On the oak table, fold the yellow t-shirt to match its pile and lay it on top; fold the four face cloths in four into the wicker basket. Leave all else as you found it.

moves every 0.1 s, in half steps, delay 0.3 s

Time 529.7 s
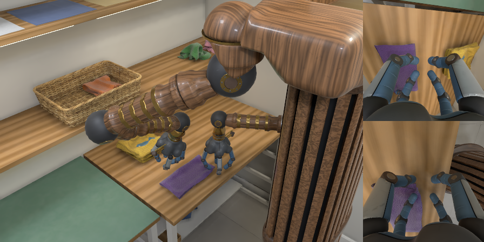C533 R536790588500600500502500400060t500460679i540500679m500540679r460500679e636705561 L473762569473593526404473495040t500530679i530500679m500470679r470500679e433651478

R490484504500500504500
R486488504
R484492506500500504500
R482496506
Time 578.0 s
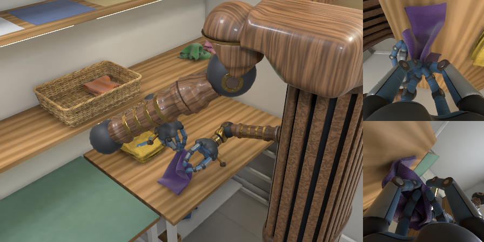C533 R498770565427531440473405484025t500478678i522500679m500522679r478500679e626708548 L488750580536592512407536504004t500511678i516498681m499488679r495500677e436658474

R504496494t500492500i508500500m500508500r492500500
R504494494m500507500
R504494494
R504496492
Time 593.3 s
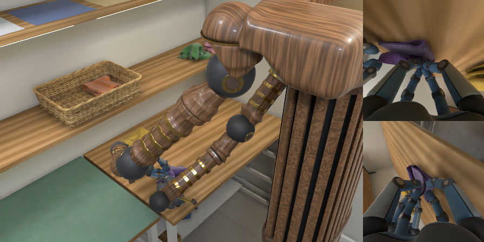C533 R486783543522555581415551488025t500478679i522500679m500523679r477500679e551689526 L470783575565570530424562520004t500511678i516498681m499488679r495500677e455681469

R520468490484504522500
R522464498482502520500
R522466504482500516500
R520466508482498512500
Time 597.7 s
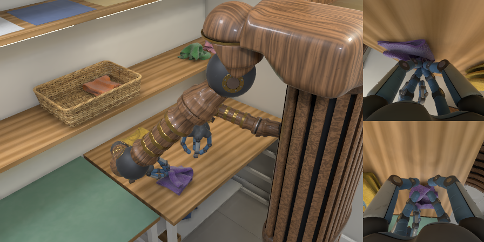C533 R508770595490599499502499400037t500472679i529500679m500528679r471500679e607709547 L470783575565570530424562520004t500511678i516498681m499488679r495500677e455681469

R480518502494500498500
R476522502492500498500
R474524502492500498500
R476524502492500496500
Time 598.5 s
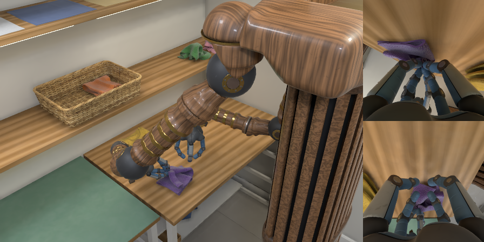C533 R500778596493599491502491400037t500472679i529500679m500528679r471500679e598708551 L470783575565570530424562520004t500511678i516498681m499488679r495500677e455681469

R492506500
R498500500
R502498498500500500500
hold
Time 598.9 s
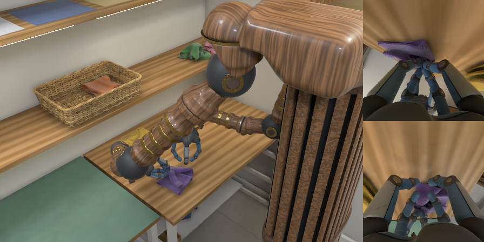C533 R496782596494599487502488401037t500472679i529500679m500528679r471500679e591707553 L470783575565570530424562520004t500511678i516498681m499488679r495500677e455681469

hold
R498502500502498500500
R494504502502496498500
R492506502504494496500
R490506502506494496500
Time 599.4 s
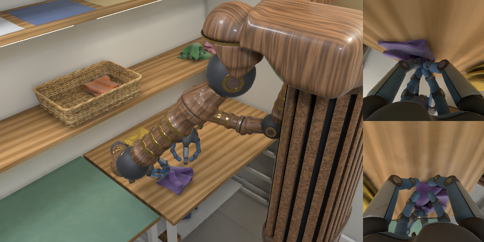C533 R495782596495599488502488401037t500472679i529500679m500528679r471500679e591707553 L470783575565570530424562520004t500511678i516498681m499488679r495500677e455681469

R488508500506494496500
R490510500504496498500
R492514500504496498500
R494518500504496498500
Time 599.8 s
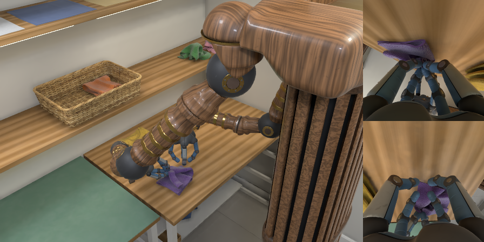C533 R493784596498600491506491401037t500472679i529500679m500528679r471500679e588706554 L470783575565570530424562520004t500511678i516498681m499488679r495500677e455681469

R496520500504496500500
R500520500
R502518500502498500500
R502514500
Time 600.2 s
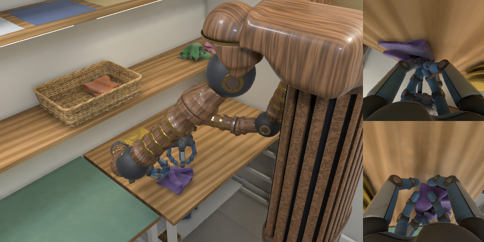C533 R491788596500600493509493401037t500472679i529500679m500528679r471500679e584705555 L470783575565570530424562520004t500511678i516498681m499488679r495500677e455681469

R502508500
hold
Rm500501500
Rt500499500
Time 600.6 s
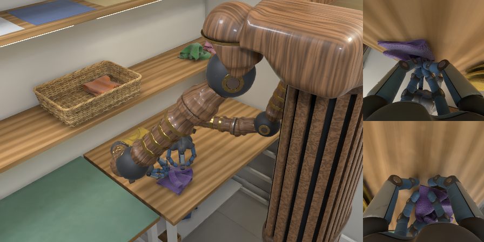C533 R491791596500600494510494401037t500472679i529500679m500528679r471500679e584705555 L470783575565570530424562520004t500511678i516498681m499488679r495500677e455681469

Rt500503500i497500500m500498500r502500500
R502502498t500505500i495500500m500496500r505500500
R502502496502500500500i495500500
R502502494t500505500i494500500m500496500r505500500
R502500496502500500500t500505500i494500500m500496501r505500500
R502500496t500505500i494500500m500496501r505500500
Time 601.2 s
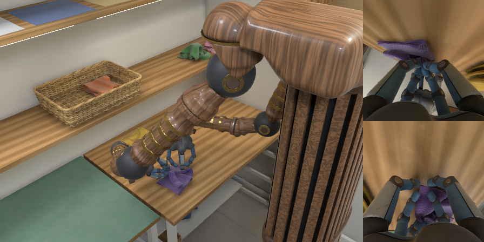C533 R490791596500600495510495401031t500475679i526500679m500526679r474500679e584705555 L470783575565570530424562520004t500511678i516498681m499488679r495500677e455681469

R502502496502500500500t500505500i494500499m499496500r505501500
R502502496t500505500i494500500m499494500r506501500
R502502496502500500500t500505500i494500500r506501500
Rt500505500i495500500m499495500r507501499
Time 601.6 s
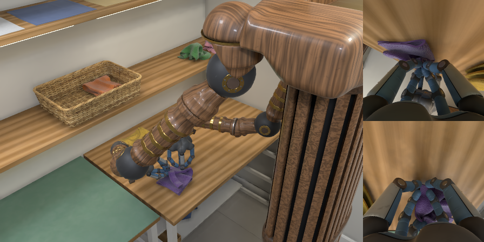C533 R490791595500600496510496401021t500481679i519500679m501522679r478499679e584705555 L470783575565570530424562520004t500511678i516498681m499488679r495500677e455681469

Rt500505500i494500499m499494500r507501499
Rt500505499i494500499r507501499
Rt500506499i494500499m499494499r506501499
R504504500t500506499i493499500m499500499r507501499
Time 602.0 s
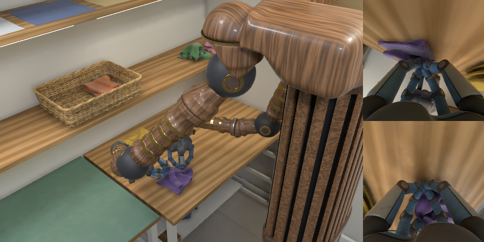C533 R490791595500600497510497401010t500487679i513500679m501517679r485499679e584705555 L470783575565570530424562520004t500511678i516498681m499488679r495500677e455681469

Rt500507499i492499500r508500500
Rt500508499i491499499r509500500
Rt500509499r510500498
Rt500517490i476498488m501481490r524499487
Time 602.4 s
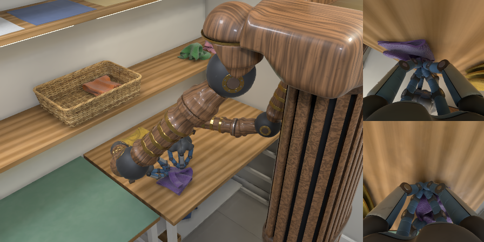C533 R490791595500600497510497401005t500490681i510501681m500514679r488500681e584705555 L470783575565570530424562520004t500511678i516498681m499488679r495500677e455681469

R506508498500500500500t500529479i458498472m501465477r541499472
Rt500537469i445497456m501455464r554498456
R506506498t500537471r553498457
Ri447498457
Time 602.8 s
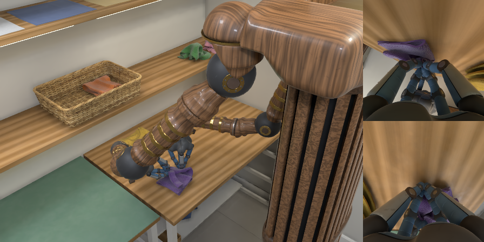C533 R490791595500600497510497401003t500491683i508502683m499513678r491502683e584705555 L470783575565570530424562520004t500511678i516498681m499488679r495500677e455681469

R506502498500500500500
R508498498
R510490496
R508482496498500502500
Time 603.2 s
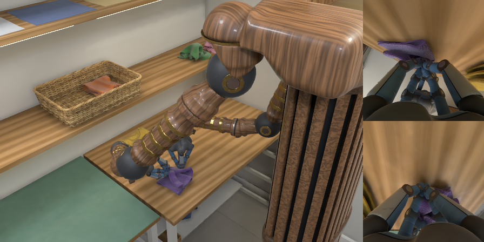C533 R490791595500600497510497401001t500491681i507502682m499512678r492501683e584705554 L470783575565570530424562520004t500511678i516498681m499488679r495500677e455681469

R508478496498500504500
R508478498m501459466
R508482498498500502500
R506484498
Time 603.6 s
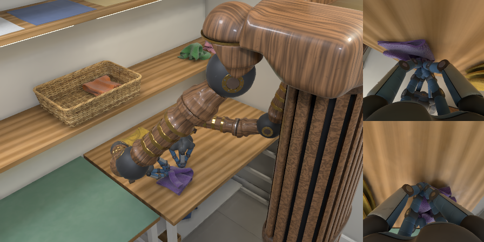C533 R491788594499600497510497401001t500491681i507502682m499512678r492501683e586706554 L470783575565570530424562520004t500511678i516498681m499488679r495500677e455681469

R504490498
Rt500520487i474498479m501478486r527499479
R502498500t500518488i477498481m501480488r524499481
Rt500516489i479499483m500483490r521500483
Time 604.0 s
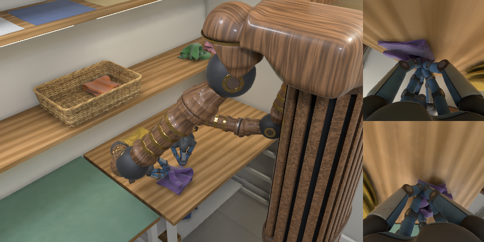C533 R492785594497600496510496401001t500491681i507502682m499512678r492501683e589706553 L470783575565570530424562520004t500511678i516498681m499488679r495500677e455681469

Rt500518487i476500481m500480487r525500481
Rt500516489i477500483m500482488r523501483
R502498498500502500500t500505494i490500490m501493493r511501490
R500498496500504500500t500487498i512499497m501510499r490500497
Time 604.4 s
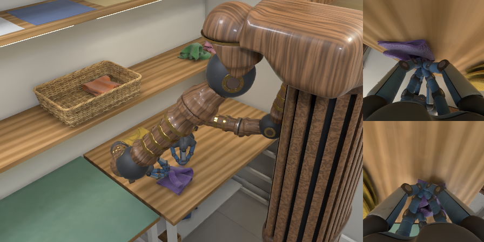C533 R492784594497600496510496401001t500491680i509502681m499512678r490501681e589706553 L470783575565570530424562520004t500511678i516498681m499488679r495500677e455681469

R498498496500506500500t500479500i526499501m501521502r477500499
R498496496500508500500t500480501i523499501m501521503r477500501
R498496496500510500500t500487501m501514503r484500502
R498496494500510500500t500495500i505500500
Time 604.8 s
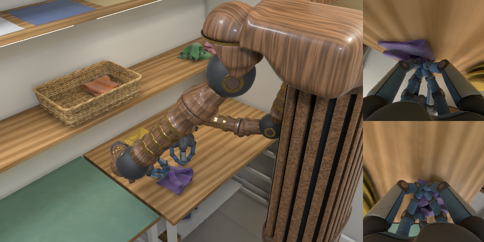C533 R492784593498600496508496400011t500485677i513501677m499515675r487501677e589706553 L470783575565570530424562520004t500511678i516498681m499488679r495500677e455681469

R498496494500508498500t500499500i501500500m500501501
R498496496500508498500r500499500
R498498498500508500500i499499500m500499500
R500498498500506500500r501500500
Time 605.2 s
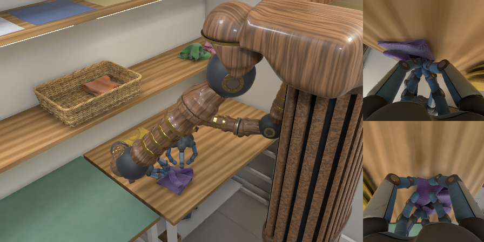C533 R491784592498600496501496400045t500468679i532501679m500533679r468501679e588706553 L470783575565570530424562520004t500511678i516498681m499488679r495500677e455681469

R500500496500506500500t500501500r501500500
R500504496500506500500m500499500
R500506498500506498500t500501500i499500500m500498500r501500500
R500508498500506498500
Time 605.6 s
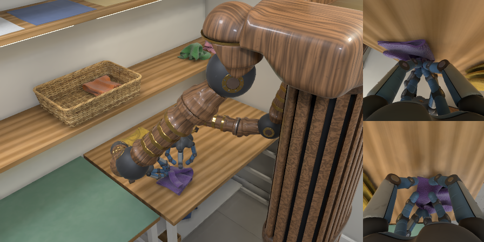C533 R490783592498600496496496400045t500468679i532500679m500532679r468500679e587706553 L470783575565570530424562520004t500511678i516498681m499488679r495500677e455681469

R500512496500506500500m500499500
R502516496
R502516498500502500500
R500518500
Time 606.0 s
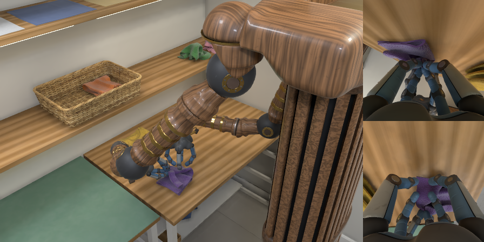C533 R489785591499600496491496401042t500469679i531500679m500531679r469500679e586706553 L470783575565570530424562520004t500511678i516498681m499488679r495500677e455681469

R502518500
R502514500
R504510500
R504508500502500500500
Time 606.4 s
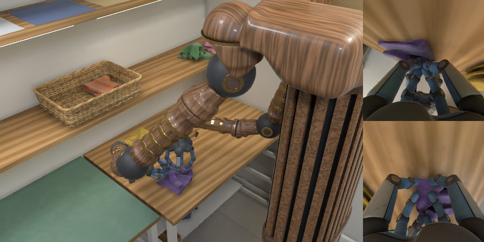C533 R489789591499600496489496401042t500469679i531500679m500530679r469500679e585706553 L470783575565570530424562520004t500511678i516498681m499488679r495500677e455681469

Rm500502501
hold
Rt500503500i497500500r503500500
Rt500505500i495500500m500503501r505500500
